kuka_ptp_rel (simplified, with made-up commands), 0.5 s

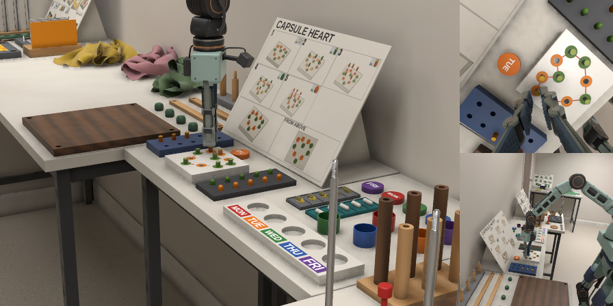R joints 9 56 11 85 -14 40 48, 595 -14 59, 0 -1 -100, -64 -77 0, 16. Torso joints 436. Base. Camera -197 -1340 535, 51 80 -32, 84 -54 0

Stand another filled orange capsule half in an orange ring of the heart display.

PTP_REL {A1 -7.69, A2 0.23, A3 -0.57, A4 -2.47, A5 1.25, A6 2.08, A7 6.04}
